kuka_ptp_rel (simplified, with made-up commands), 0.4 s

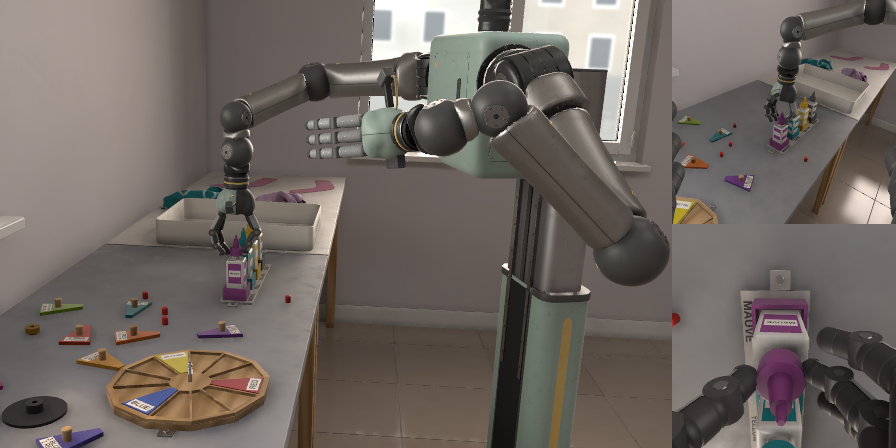R joints 85 46 -103 90 -73 -4 143, 544 -294 135, 1 0 -100, 99 -15 1, 26, tips 0 -25 145, 23 29 146, 0 18 151, -23 29 147. L joints -15 47 47 136 -69 38 158, 378 225 463, 33 -93 -16, -94 -34 4, 126, tips 0 76 145, 23 -74 147, 0 -74 147, -23 -74 147. Torso joints 843. Base. Camera 630 1355 585, -19 -95 -23, -98 19 4

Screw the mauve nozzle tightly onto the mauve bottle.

R: PTP_REL {A1 0.06, A2 -0.38, A3 -0.09, A4 -0.39, A5 -0.22, A6 0.14, A7 -0.38}
R: GRIP(27.3)
R: SET_thumb({thumb_x 0.0, thumb_y -12.8, thumb_z 3.0})
R: SET_index({index_x 0.0, index_y 1.8, index_z 0.5})
R: SET_middle({middle_x 0.0, middle_y 17.1, middle_z 4.9})
